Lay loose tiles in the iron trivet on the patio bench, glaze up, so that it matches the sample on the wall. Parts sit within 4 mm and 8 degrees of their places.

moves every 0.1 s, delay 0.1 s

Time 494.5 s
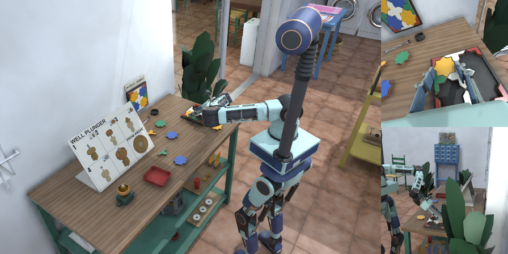C537 R507775655436563543556501583064e527704545

hold
hold
R500494499
R500487497500500500508e499494494
R496483486e499489482
R491483474e501487471
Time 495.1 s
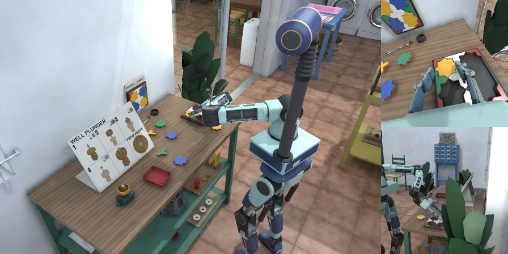C537 R506771652436563543556501583072e526702542

R486486461500501500500e504484457
R484492453499501499500e507483447
R482496448e511485445
R482496449499501499500e516486445
R482498450
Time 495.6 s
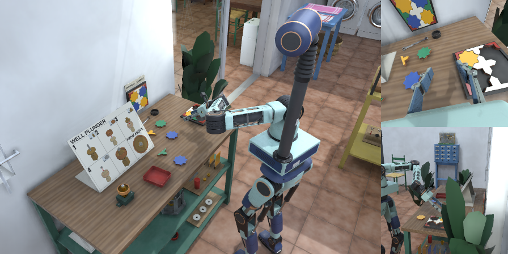C537 R498766627437565543558501582072e532693514

R482500450500501499500
R482501449499501498500e526483454
R481500449
R481500450
R481500450499500499500
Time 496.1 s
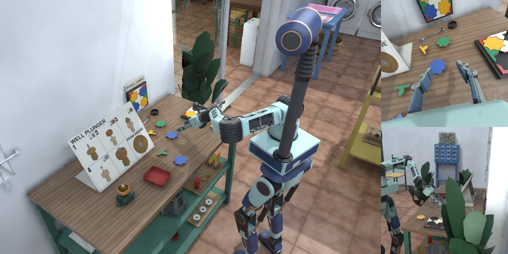C537 R489766603439566544559501581072e543686494

R480502449499501498500e528478472
R480502451
R479503450499501499500
R478503452e516473494
R479504459e510477499
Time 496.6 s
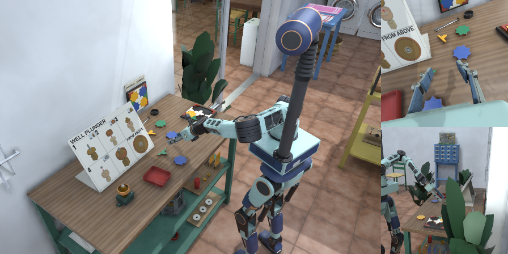C537 R478767575441568544560500580072e557675481

R483505468500500499500
R486506477
R489506486
R492505494
R495504499
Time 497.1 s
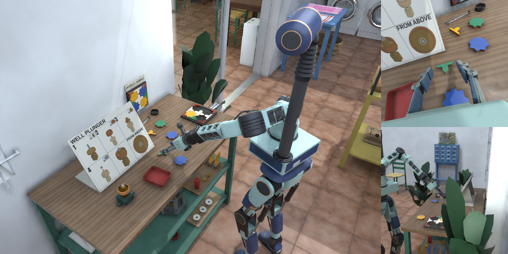C537 R470770561442568545560499580072e560668481

Re499506499
R499501500
hold
hold
R500500500
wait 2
R495504504500500500462
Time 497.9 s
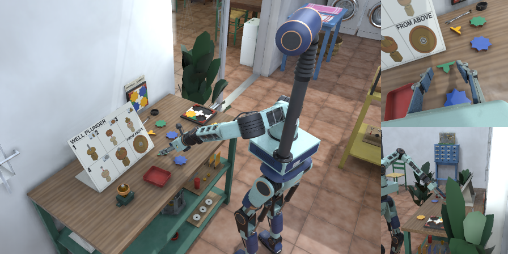C537 R470771561442568544560500580072e559670480

R491509508
R492515509499500500500
R494516506
R497515502e496520498
R499512500e500519495
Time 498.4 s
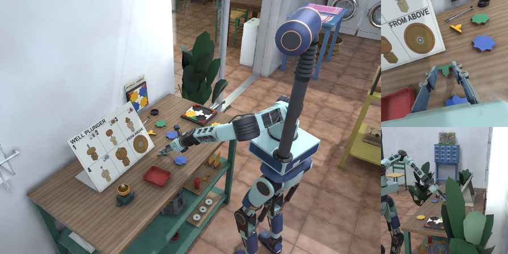C537 R466776564442569544560500580037e555675483

R500507500e501513496
R500503500e502508496
R500501500
hold
hold
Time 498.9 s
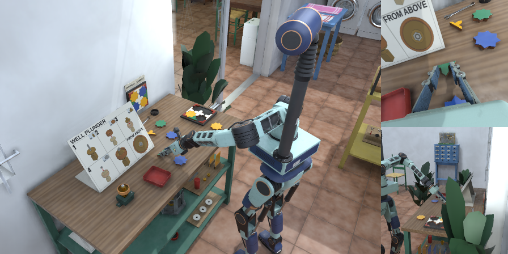C537 R466780564442568544560500580034e555681481

R500500500500500500466
hold
hold
hold
hold
